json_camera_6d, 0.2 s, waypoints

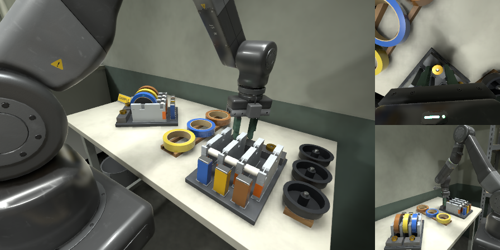R 170 30 535, -1 89 46, 99 -4 10, 35. Base. Camera 331, 1 -89 -46
{"arm": {"position": [0.170, 0.030, 0.535], "rotation": [-0.109, -0.462, 0.880, 0.994, -0.041, 0.102], "gripper": 0.035}, "base": [0.000, 0.000, 0.000]}

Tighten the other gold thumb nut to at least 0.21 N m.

{"arm": {"position": [0.170, 0.030, 0.535], "rotation": [-0.541, -0.398, 0.741, 0.841, -0.248, 0.481], "gripper": 0.035}, "base": [0.000, 0.000, 0.000]}
